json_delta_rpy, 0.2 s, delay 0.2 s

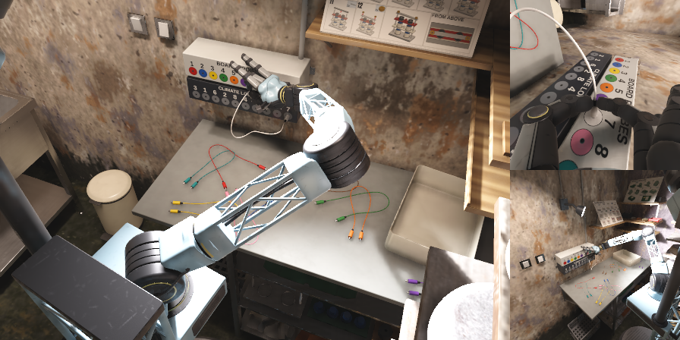R 818 209 351, 21 91 -35, -6 37 93, 4, tips 0 -15 158, 30 125 157, 0 12 161, -30 119 162. Base. Camera -249 -486 1239, 59 37 -72, 52 -85 -2

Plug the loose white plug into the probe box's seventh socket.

{"arm": {"grip": 0.00, "thumb": {"thumb_x": 0.0, "thumb_y": 12.2, "thumb_z": -8.0}, "index": {"index_x": 0.0, "index_y": -5.5, "index_z": 4.7}, "middle": {"middle_x": 0.0, "middle_y": -18.8, "middle_z": -13.5}, "ring": {"ring_x": 0.0, "ring_y": -6.1, "ring_z": 5.7}}}
